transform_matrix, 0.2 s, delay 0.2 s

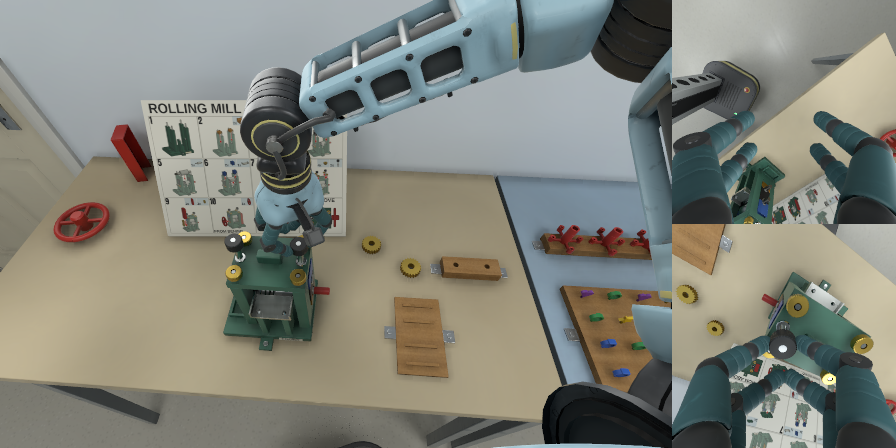R 432 -42 1079, 9 2 -100, -18 98 0, 20, tips 18 -19 131, 19 17 131, -19 6 127, -19 -6 127. L 334 399 1128, -1 -1 -100, 87 50 -1, 56, tips 19 36 131, 19 -36 131, -19 -36 131, -19 36 131. Base. Camera 125 -20 1486, 60 -17 -78, -28 -96 0
right matrix: -0.979 -0.184 0.086 0.432 -0.183 0.983 0.017 -0.042 -0.087 0.001 -0.996 1.079; gripper: 0.020; thumb: 0.018 -0.019 0.131; index: 0.019 0.017 0.131; middle: -0.019 0.006 0.127; ring: -0.019 -0.006 0.127
left matrix: -0.497 0.868 -0.006 0.334 0.868 0.497 -0.006 0.399 -0.002 -0.008 -1.000 1.128; gripper: 0.056; thumb: 0.019 0.036 0.131; index: 0.019 -0.036 0.131; middle: -0.019 -0.036 0.131; ring: -0.019 0.036 0.131
base: 0.000 0.000 0.000

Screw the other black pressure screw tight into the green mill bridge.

right matrix: -0.986 -0.143 0.088 0.433 -0.142 0.990 0.013 -0.041 -0.089 0.000 -0.996 1.079; gripper: 0.035; thumb: 0.018 -0.028 0.130; index: 0.019 0.025 0.131; middle: -0.019 0.021 0.130; ring: -0.019 -0.021 0.129
left ring: -0.019 0.037 0.131
